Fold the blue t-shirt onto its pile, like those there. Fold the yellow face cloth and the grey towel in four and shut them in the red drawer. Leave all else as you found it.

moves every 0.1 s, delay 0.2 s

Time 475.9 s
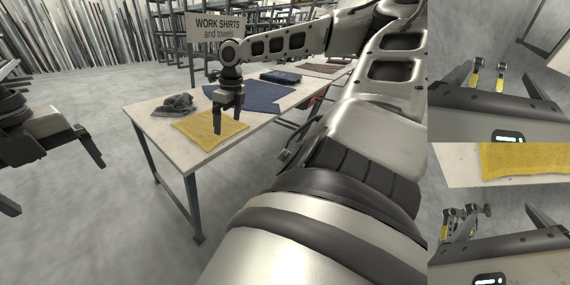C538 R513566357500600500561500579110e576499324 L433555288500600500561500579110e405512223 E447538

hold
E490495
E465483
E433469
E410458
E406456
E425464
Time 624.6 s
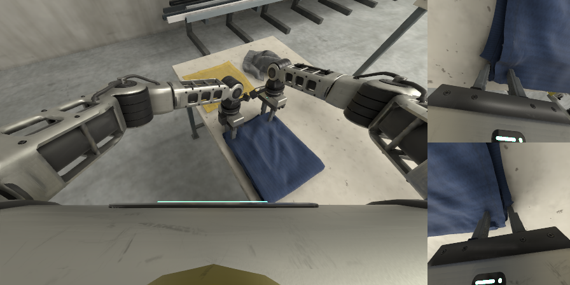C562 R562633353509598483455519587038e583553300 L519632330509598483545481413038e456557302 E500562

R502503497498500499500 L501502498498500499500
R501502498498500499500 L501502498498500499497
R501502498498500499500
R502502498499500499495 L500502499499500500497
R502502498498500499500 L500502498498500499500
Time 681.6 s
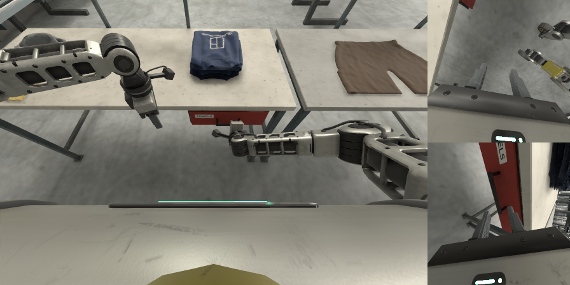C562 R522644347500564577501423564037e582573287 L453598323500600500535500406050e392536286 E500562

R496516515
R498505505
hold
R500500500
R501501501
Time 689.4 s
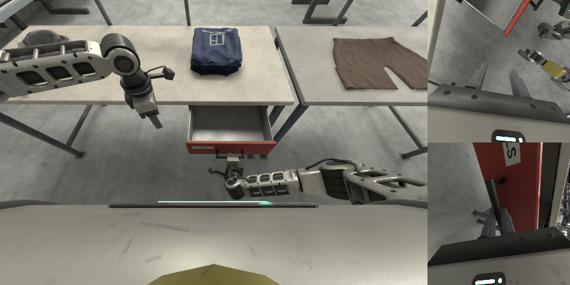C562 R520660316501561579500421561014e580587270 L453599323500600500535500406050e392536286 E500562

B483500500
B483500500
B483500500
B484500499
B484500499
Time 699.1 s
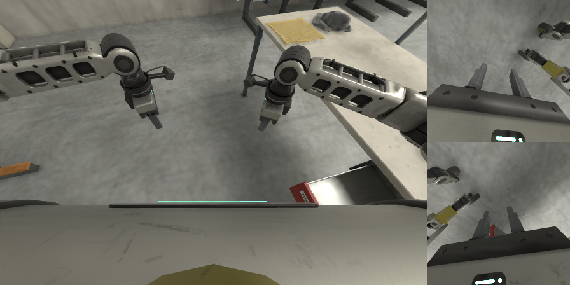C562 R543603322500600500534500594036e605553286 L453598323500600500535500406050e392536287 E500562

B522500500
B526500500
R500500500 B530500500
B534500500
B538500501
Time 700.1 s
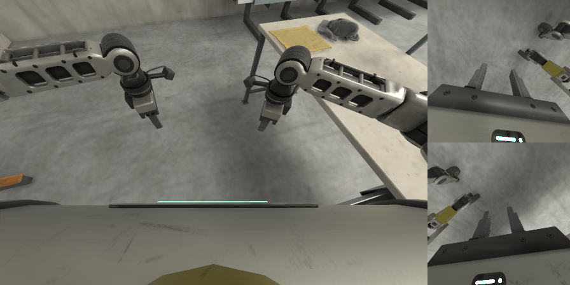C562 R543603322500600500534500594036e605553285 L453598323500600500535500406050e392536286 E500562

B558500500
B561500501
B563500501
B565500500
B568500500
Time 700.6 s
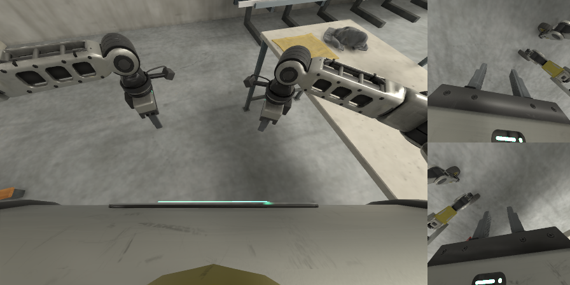C562 R543603322500600500534500594036e605553289 L453598323500600500535500406050e392536290 E500562

B570500500
B572500500
B573500500
B574500501
B575500501
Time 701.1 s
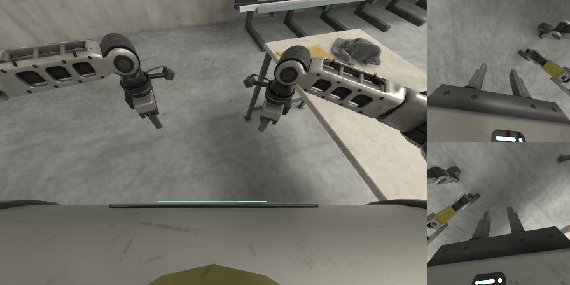C562 R543603322500600500534500594036e605553289 L453598323500600500535500406050e392536290 E500562

B576500500
B577500500
B578500500
B578500501
B577500501
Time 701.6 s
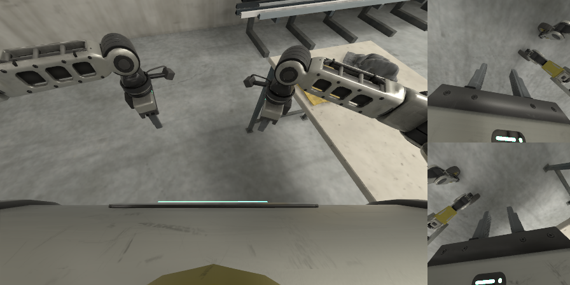C562 R543603322500600500534500594036e605553289 L453598323500600500535500406050e392536290 E500562

B576500500
B576500500
B575500500
B574500501
B573500500
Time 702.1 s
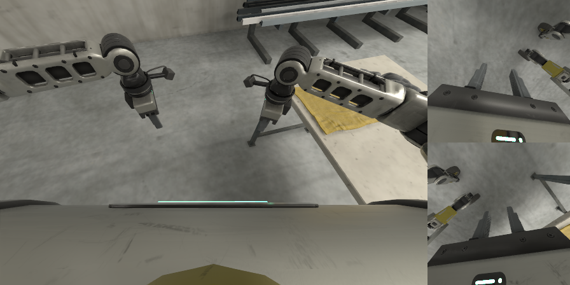C562 R543603322500600500534500594036e605553289 L453598323500600500535500406050e392536290 E500562

B571500500
B569500500
B567500501
B565500501
B563500500
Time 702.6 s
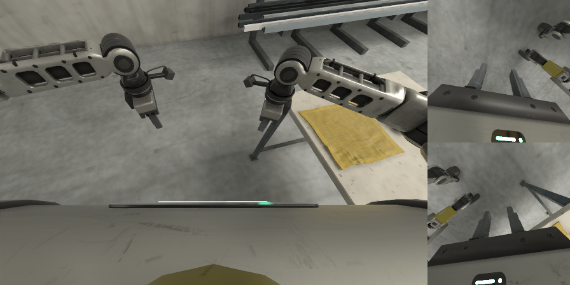C562 R543603322500600500534500594036e605553285 L453598323500600500535500406050e392536286 E500562

B560500500
B557500500
B554500500
B551500500
B548500501
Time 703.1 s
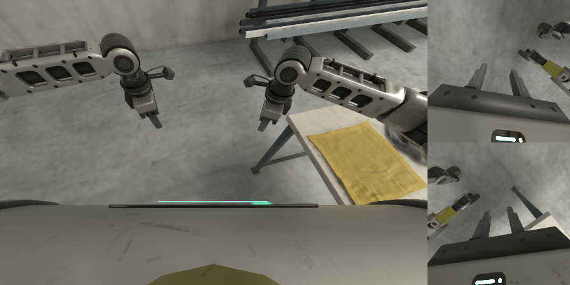C562 R543603322500600500534500594036e605553288 L453598323500600500535500406050e392536289 E500562

B544500501
B540500500
B537500500
B533500500
B529500500
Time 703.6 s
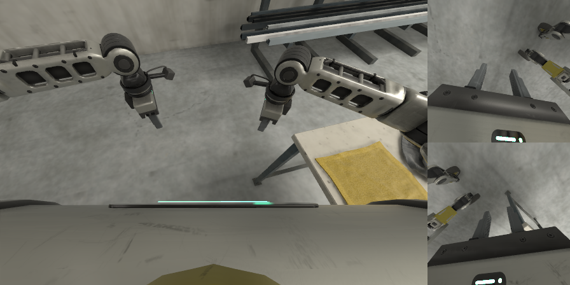C562 R543603322500600500534500594036e605553287 L453598323500600500535500406050e392536288 E500562

B525500500
B521500500
B516500500
B512500500
B508500500
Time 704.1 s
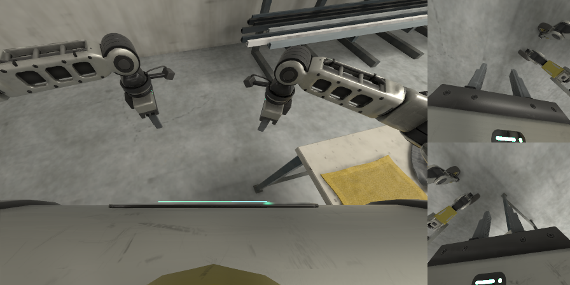C562 R543603322500600500534500594036e605553286 L453598323500600500535500406050e392536287 E500562

hold
B501500497
B500500490
B500500481
B500500473
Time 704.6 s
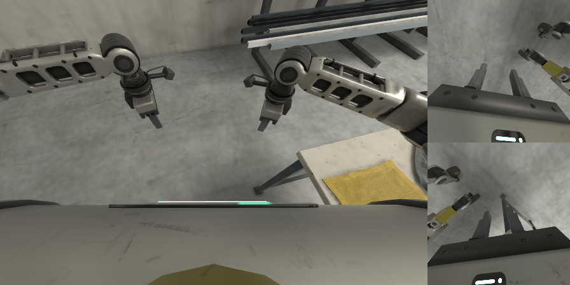C562 R543603322500600500534500594036e606553285 L453598323500600500535500406050e392536287 E500562

R501500500 L501500500 B500500465
B500500457
B500500449
B500500443
B500500437
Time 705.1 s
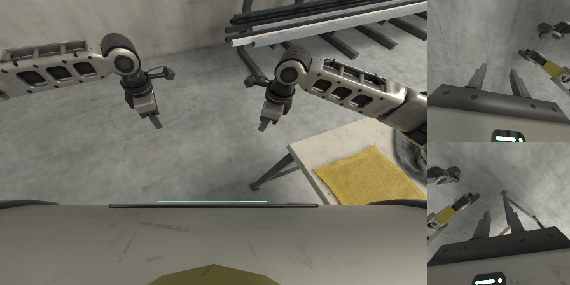C562 R544603322500600500534500594036e607552283 L453598323500600500535500406050e393536288 E500562

R500500499500501500500 L501500500 B500500432
B500501427
R501500500 B500500423
B500500419
B500500417
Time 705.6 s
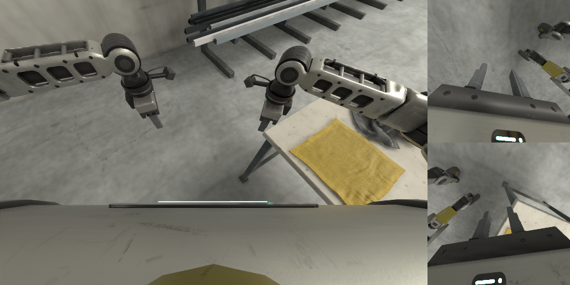C562 R544603322500600500535500594036e607553282 L453598323500600500535500406050e394536290 E500562

B500500416
B500500416
B500500416
B500500418
B500500420
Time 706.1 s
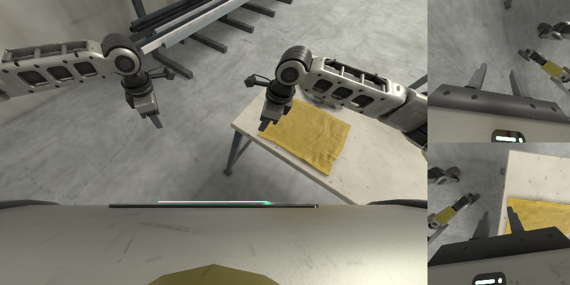C562 R544603322500600500535500594036e607552281 L453599323500600500535500406050e394536290 E500562

B500500423
B500500426
B500500431
B500500437
B500500443
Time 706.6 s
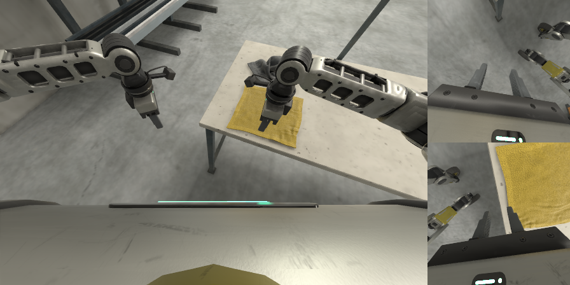C562 R544603322500600500535500594036e607552282 L453598323500600500535500406050e394536289 E500562

B500500449
L499500500 B500500456
R499500500 B500500465
B500500473
B500500481
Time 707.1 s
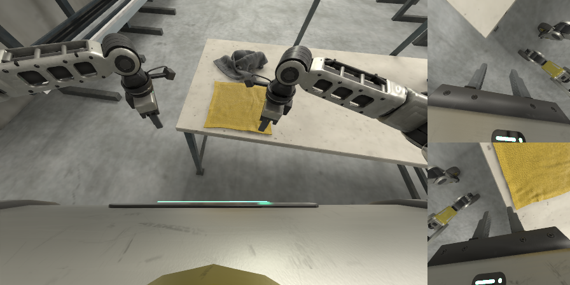C562 R544603322500600500535500594036e606553284 L453598323500600500535500406050e392536287 E500562

B500500489
R499500501500499500500 L499500500
hold
hold
hold
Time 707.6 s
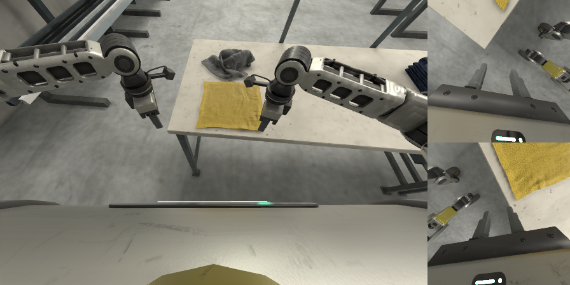C562 R543603322500600500534500594036e605553285 L453598323500600500535500406050e392536286 E500562

hold
B500500491
B500500474
B500500456
R502500500 L502500500 B500500444
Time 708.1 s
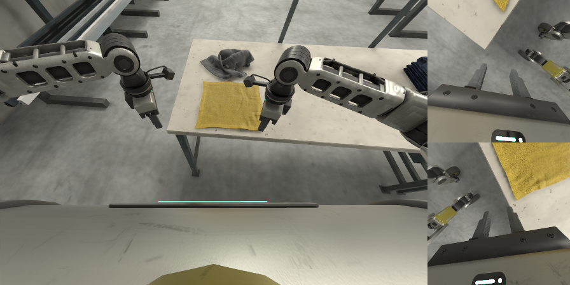C562 R543603322500600500534500594036e605553285 L453599323500600500535500406050e392536286 E500562

B500500440
B500500444
B500500455
B500500472
R499500500 L499500500 B502500491
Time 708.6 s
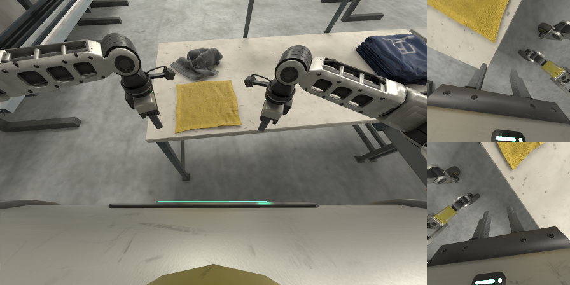C562 R543603322500600500534500594036e605552285 L453599323500600500535500406050e392536286 E500562

R498500500 L498500500 B512500504
B526500511
B541501514
B552501517
B559501519
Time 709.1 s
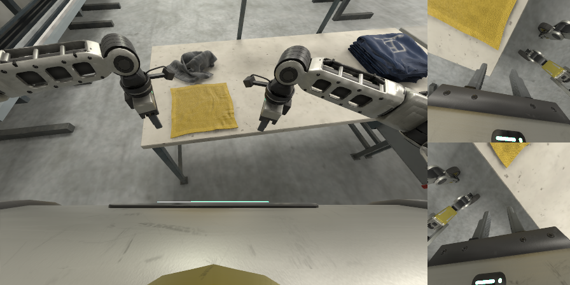C562 R543603322500600501534499594036e605553286 L453598324500600500535500406050e391536286 E500562

B559501520
B555501519
B546501516
B533500511
B518500506
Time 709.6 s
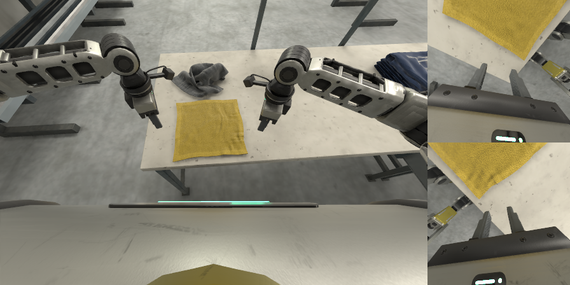C562 R543603322500600500534500594036e605553285 L453599323500600500535500406050e392536286 E500562

hold
hold
hold
hold
hold
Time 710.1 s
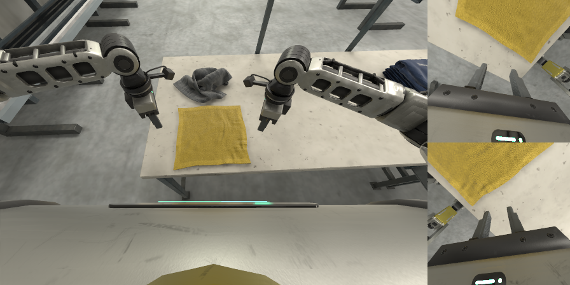C562 R543603322500600500534500594036e605553286 L453598323500600500535500406050e392536286 E500562

hold
hold
R494501512500497500500 L502502509500502500497
R489502523500495500500 L504504519500503500496
R487504528500494500500 L505506523500504500500
R487505527500493500500 L505506522500504500500
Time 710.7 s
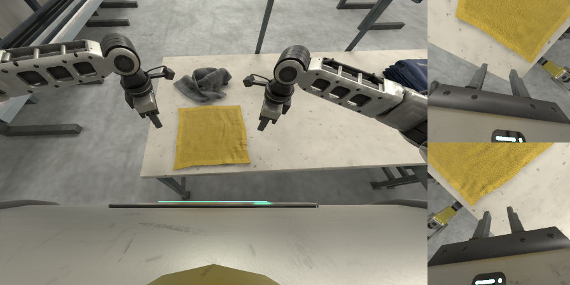C562 R542604326500600500532500595036e602553288 L453599326500600500533500406046e394536288 E500562

R488504526500493500500 L506506521500504500500
R488505525500493500503 L505507521500504500497
R489506524501493500500 L505508521500504500500
R490507523501493500500 L505508520501504500500
R492507522500494500500 L505509519501504500500
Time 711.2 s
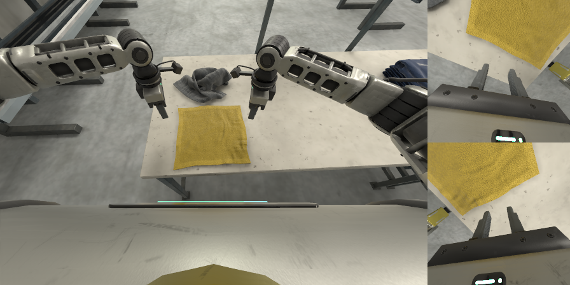C562 R535606339500600499520500598039e591553296 L456603337500600499526499403043e401538294 E500562

R492507522500494500500 L505510518500504500497
R493507521501494500500 L505510518500504500500
R494508519500494500500 L504510517500504500500
R495509518499495501500 L504510516500504500500
R495509517499496500500 L505511516499504500500
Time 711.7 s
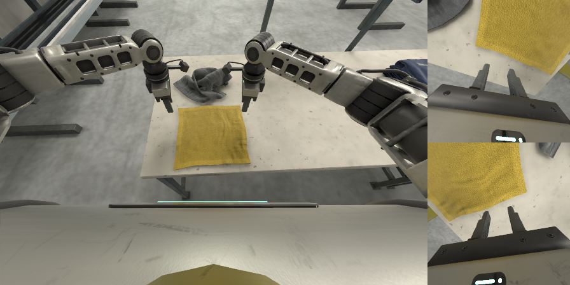C562 R531610351500600500508500600039e581553301 L459608348500600499519499402040e409541298 E500562

R496510517499497500500 L505513516499503500500
R496511516499497500500 L505514515499503500500
R497513515499497500500 L504515514498503500500
R497513515499497500500 L504515513498503499500
R497514515498498500500 L505516513499503499500
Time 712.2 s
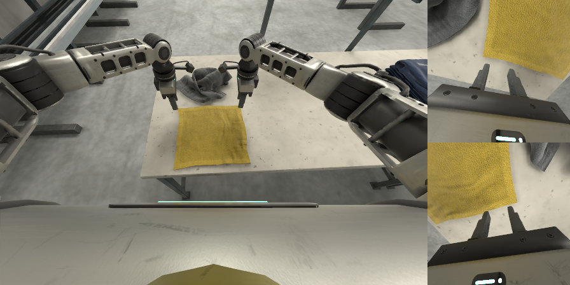C562 R528616360500600497501503600039e569553304 L461614356500600497512497401040e419545302 E500562

R497514514498498500500 L505517513499504500500
R498514511499497500500 L504516512498503500500
R500513510499497500500 L503515510499503500500
R500510507 L503511507
L501506503500501500500
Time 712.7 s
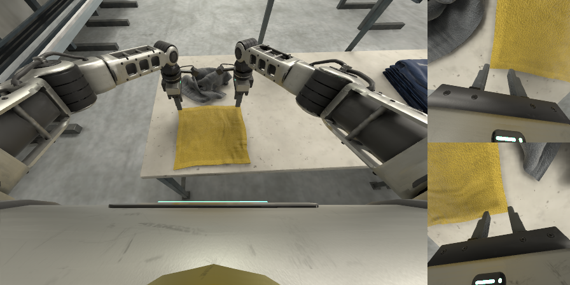C562 R527623367500600494496506600039e552551306 L463623363501600493506493400040e432549305 E500562

hold
hold
hold
hold
Re505503501 L500499501e499499502
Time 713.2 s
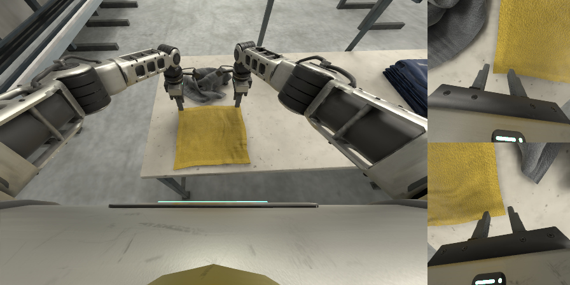C562 R527625368500600493495507600039e547550306 L464625364501600493505493400040e434549305 E500562

R501500500e511508502 Le496501502
R501499501e515511503 L500499500e493506502
Re516513503 Le492508501
R500499500e515513503 Le492509502
Re513513502 Le493510501
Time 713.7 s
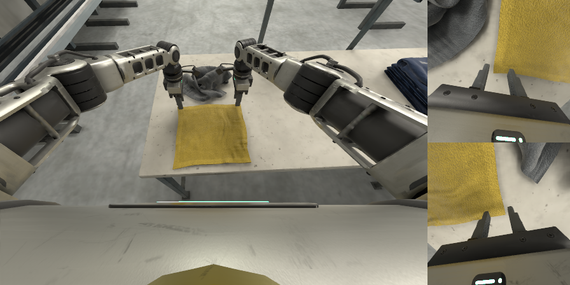C562 R527621368500600493495507600039e553550306 L464621364501600493505493400040e432547306 E500562

Re510513502 Le494510501
R500500500e507511502 L500500500e495508501
Re505508502 L500501500e497506501
R500501500e503505501 Le499505501
Re501503501
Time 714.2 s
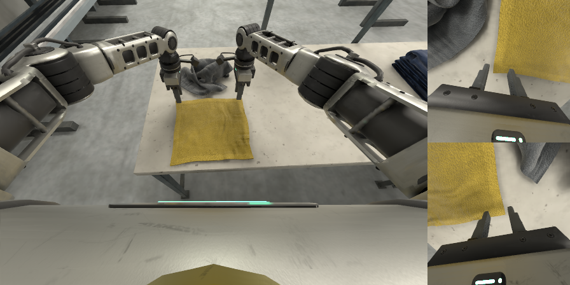C562 R527612368500600493495507600039e558547307 L464612364501600493505493400040e429543306 E500562

hold
hold
hold
R500503499 L500503500
R500506499 L501506500
R501508500 L501508499
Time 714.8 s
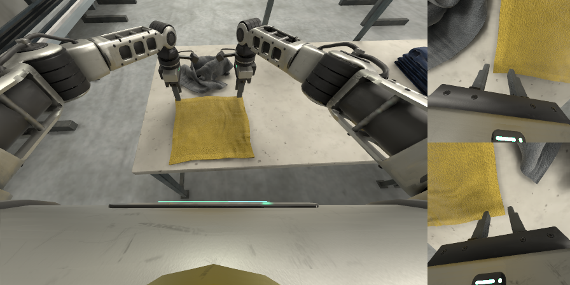C562 R527610368500600493495507600039e558546307 L464610364501600493505493400040e428542306 E500562

R500508500 L501508499
R500507499 L500507499
R500507499 L501507500
R501507500 L501507500
R500506500 L501507499
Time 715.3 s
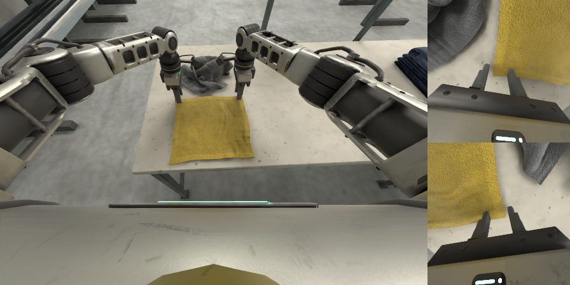C562 R527614368500600493495507600039e557547307 L464614364501600493505493400040e429544306 E500562

R500504500
L500502500
hold
L500500500
hold
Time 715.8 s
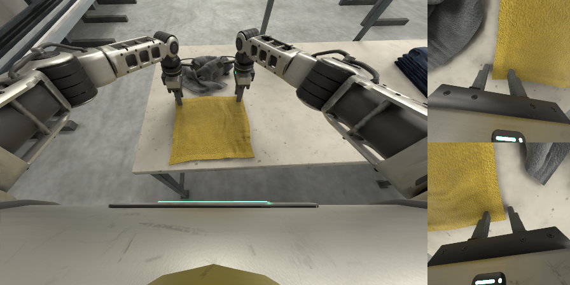C562 R527616368500600493495507600039e556548307 L464616363501600493505493400040e430545306 E500562

R500501500 L500501500
L500502500
R500502500
L500501500
R500501499 L500501500
L500502500
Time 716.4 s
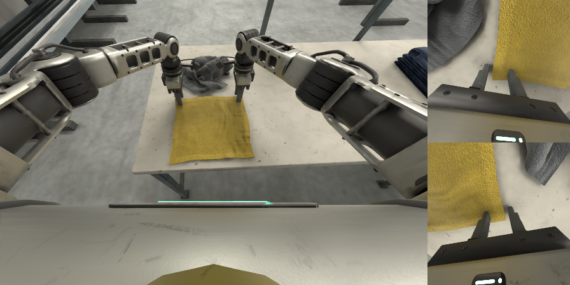C562 R527617368500600493495507600039e556548307 L464617363501600493505493400040e430545306 E500562

R500501500
R500502500 L500501500
L500501500
L500502500
R500501500
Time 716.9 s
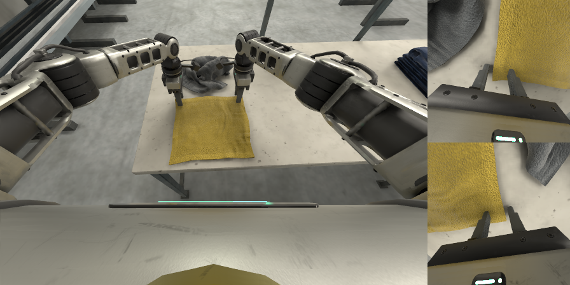C562 R527617368500600493495507600039e556549307 L464617363501600493505493400040e431545306 E500562

R500502500500500500496 L500501499500500500495
R500501499499500499500 L500501498
R500501498 L500502498499499501500
hold
R501502499500500500495 L500502499499500500495
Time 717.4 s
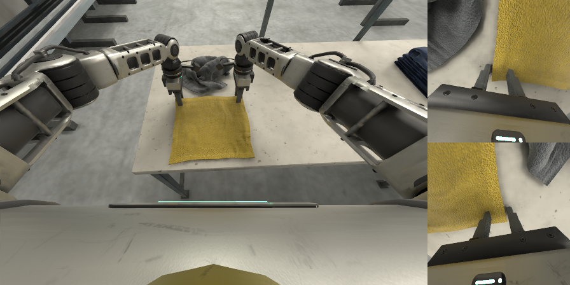C562 R527618367501600492495508600035e555549307 L464618363500600493505493400035e431546306 E500562

R500501499 L500502498
R500502498499500500500 L500502497
L500502498499500500500
R500502499499500500495 L500503499499500500495
R500502498 L500503498499500500500
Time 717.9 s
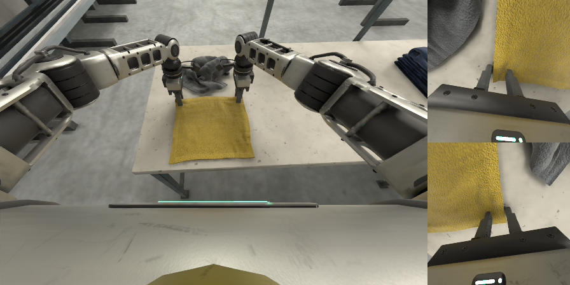C562 R527618367501600492495508600030e555549307 L465618362500600492505492401030e431546306 E500562

R500502498499500500500 L500503497499500500500
hold
R500502499499500500495 L500503498499500500494
R500502498498499500500 L500503497498500500500
R500503498 L500502497498500500500
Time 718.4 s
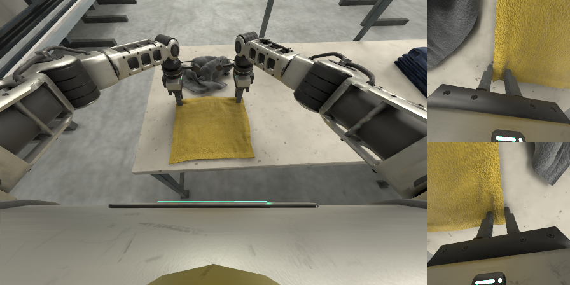C562 R527618366501600490495510599020e555549307 L465618362500600490506490401019e431546306 E500562

R500502498499500500500 L500502498498500500500
R500502498499500500490 L500502498499500500490
R500502497499500500490 L500502497499500500490
R501503497500500500495 L500503497500500500495
R501503497500500500495
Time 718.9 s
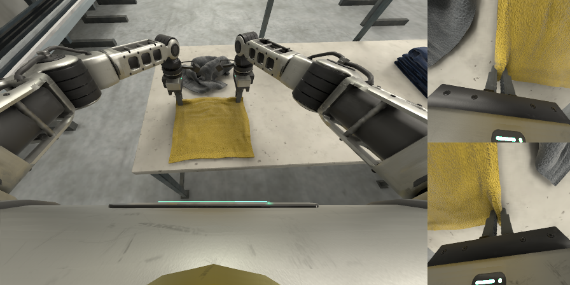C562 R527618365501599488494512599009e555549307 L465618361501599488506488401009e431546306 E500562

hold
L499503499
hold
R500502499500500500490
hold
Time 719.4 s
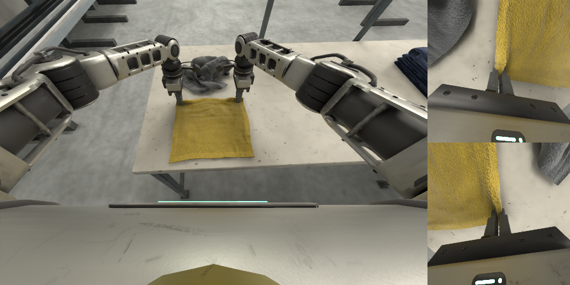C562 R527618364501599488494512599004e556549306 L465618360501599488506488401005e430546305 E500562

hold
hold
R501499500 L499499498
R501495499500500500500 L499496497501500500500
R500491498501500500500 L500493496
R500489497 L500490495502501500500
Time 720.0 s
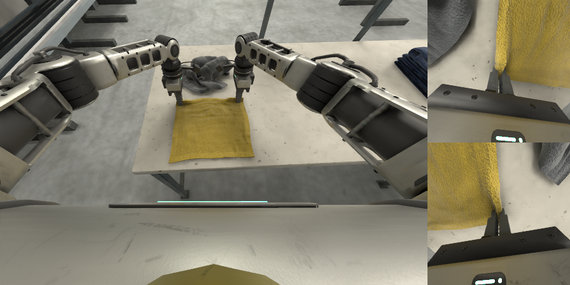C562 R528617364501599488495512599004e558550306 L465617359501599488506488401005e428546305 E500562

R500490497501500500500 L500489495
R500490496502500500500 L500489495501500500500
R500489495503500500500 L500489494502500500500
R501488494504500501500 L500489492504500501500
R501487492504500501500 L500488491505500501500
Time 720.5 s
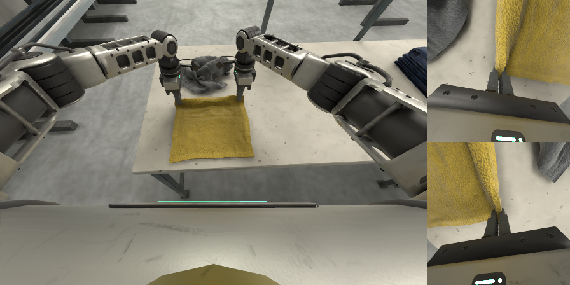C562 R528612362501600492495509599004e566549306 L465612357500600491505491401005e422543304 E500562

R501487490504500500500 L501487491505500500500
R500487488504500500500 L501486490505500500500
R500487487505500500500 L500486488505500500500
R501487487505500500500 L500487487504500500500
R501487487505500500500 L501487487504500500500
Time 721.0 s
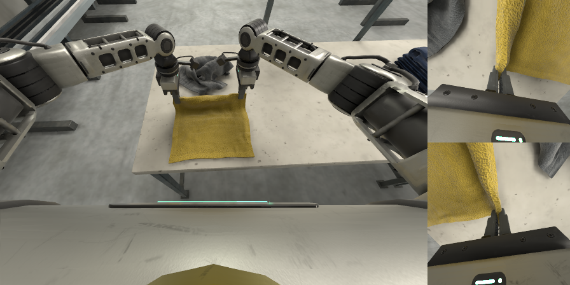C562 R528605357500600499495501600004e577550303 L465605352500600500505500400005e413540301 E500562

R501488487504500501500 L501488488505500500500
R501489487504500501500 L500489488505500500500
R500489487505500500500 L500489487505500501500e489492495
R500489488506500500500 L501489487506500501500
R501489488506500500500 L501489487506500500500
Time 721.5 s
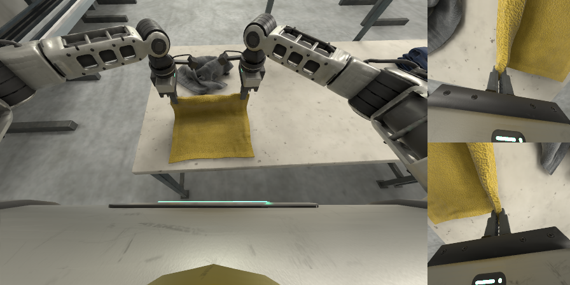C562 R528598350499600508495492600004e585549300 L465599345500600509505509401005e406537298 E500562

R501490487506500500500 L501490487506500500500
R501490486506500500500 L500490487506500500500
R501490486506500501500 L500490486506500501500
R500491487506500501500e512496495 L500491486506500501500
R501493487506500500500 L501493487506500501500
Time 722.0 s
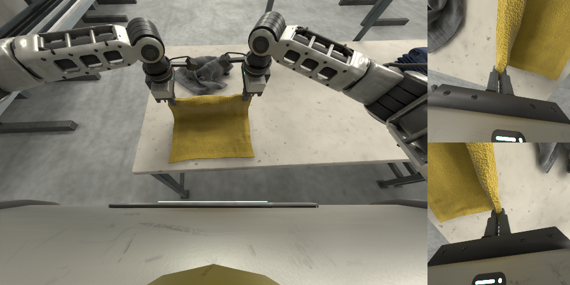C562 R529593343499598519495481598004e592549297 L466593338499598520505520402005e401535294 E500562

R501495487506500500500 L501495487506500500500
R501496487507500500500 L501496487506500500500
R500499488507500500500 L500499487506500500500
R500501488506500500500 L500501488506500501500
R501503488506500500500 L500503489506500501500
